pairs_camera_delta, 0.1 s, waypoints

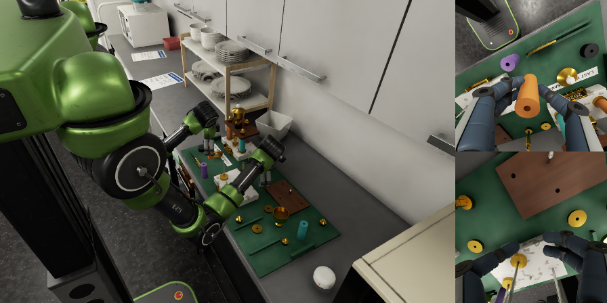R 137 117 1107, 0 77 64, 12 64 -76, 33, tips 0 -25 130, 12 25 131, -12 24 131. L -74 -6 1185, 1 78 62, 6 -62 78, 18, tips 0 17 145, 12 -18 146, -12 -19 147. Base. Camera 1856, -1 -78 -62

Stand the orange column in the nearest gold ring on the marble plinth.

R: position x=+35 y=+55 z=-42 rotation rx=+0.5 ry=+21.7 rz=+16.8 grip=+1 thumb thumb_x=+0 thumb_y=+0 thumb_z=+0 index index_x=+0 index_y=+0 index_z=+0 middle middle_x=+0 middle_y=+0 middle_z=+0 | L: position x=+32 y=-18 z=-65 rotation rx=-0.3 ry=+11.8 rz=+9.1 grip=-15 thumb thumb_x=+0 thumb_y=-8 thumb_z=-3 index index_x=+0 index_y=+7 index_z=-2 middle middle_x=+0 middle_y=+7 middle_z=-2 | base forward=+0 left=+0 turn_left=+0.0
